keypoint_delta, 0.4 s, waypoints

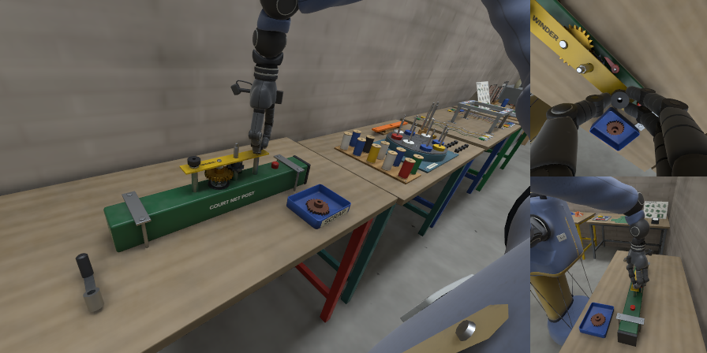R 13 289 667, 0 100 0, 20 0 98, 21, tips 0 -23 176, 15 21 178, -15 20 177. Camera 472, 6 51 86, 99 -11 0

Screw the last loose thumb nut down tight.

R498500501490500524514500476t500514494i500489496m500492497
